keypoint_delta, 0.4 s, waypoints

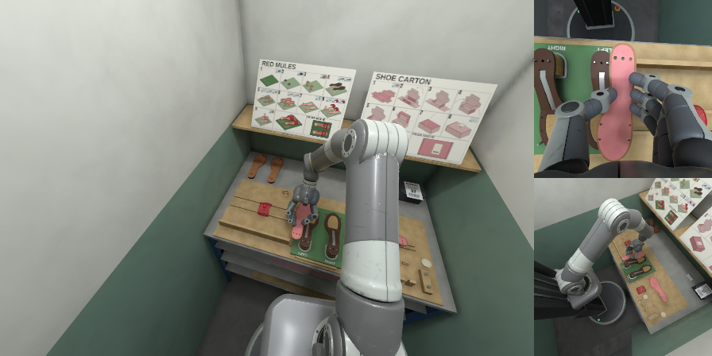R 148 800 482, -16 89 -42, -95 -3 31, 21, tips 0 -22 174, 30 18 176, 0 22 178, -30 24 177. Base. Camera 1710, 0 73 68, 100 0 0

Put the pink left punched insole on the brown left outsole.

R501517499492499503519500492t500507498i500500500m500495499r500496499 B500500500
